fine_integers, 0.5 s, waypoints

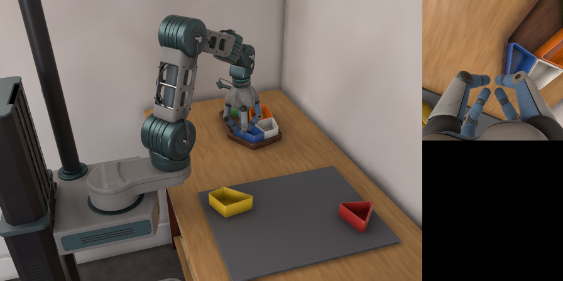R 507 224 102, 4 1 -100, 98 -21 3, 21, tips 0 -20 157, 20 0 157, 0 20 157, -20 0 157. Base. Camera 108 -991 834, 20 83 -52, 97 -25 -4
50747,22410,10196,24279,19667,545,2085,0,-2011,15728,2002,0,15736,0,1974,15722,-1997,0,15736,0,0,0

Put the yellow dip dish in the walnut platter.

43182,4718,9799,22913,21362,-542,2087,0,-2019,15726,1999,0,15755,0,2009,15716,-1985,0,15744,6,-1,1
